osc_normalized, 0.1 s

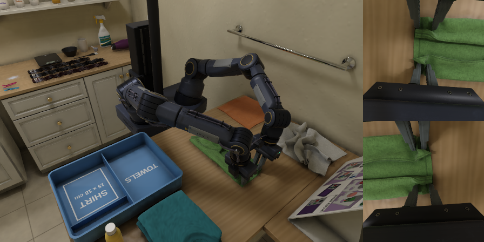R 641 -64 18, 0 21 -98, 100 -1 0, 27. L 639 39 18, 0 -21 -98, -100 1 0, 12. Base. Camera 964 -587 733, -63 48 -61, 60 80 0

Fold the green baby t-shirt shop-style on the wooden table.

[-0.005, 0.003, 0.000, 0.000, 0.000, 0.000, 0.62, -0.006, -0.001, 0.000, 0.000, 0.000, 0.000, 0.86, 0.000, 0.000, 0.000]
